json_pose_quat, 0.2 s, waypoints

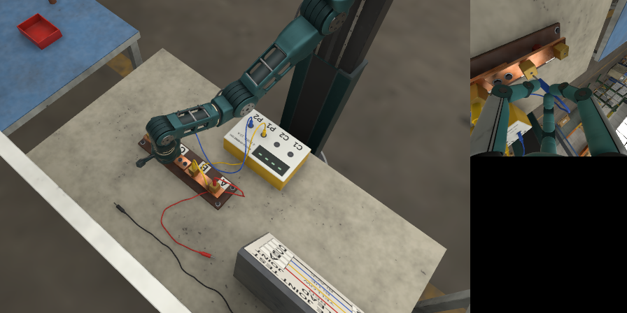R 540 -198 147, -43 -50 -76, -53 -54 65, 14, tips 0 -25 152, 9 5 150, -9 5 150. Base. Camera 876 351 1228, -36 -28 -89, -67 74 4
{"arm": {"position": [0.540, -0.198, 0.147], "rotation": [0.330, 0.870, -0.348, -0.114], "gripper": 0.014, "thumb": [0.000, -0.025, 0.152], "index": [0.009, 0.005, 0.150], "middle": [-0.009, 0.005, 0.150]}, "base": [0.000, 0.000, 0.000]}

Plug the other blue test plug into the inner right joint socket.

{"arm": {"position": [0.540, -0.198, 0.140], "rotation": [0.330, 0.870, -0.348, -0.113], "gripper": 0.000, "thumb": [0.000, -0.025, 0.153], "index": [-0.001, 0.000, 0.144], "middle": [0.001, 0.000, 0.143]}}
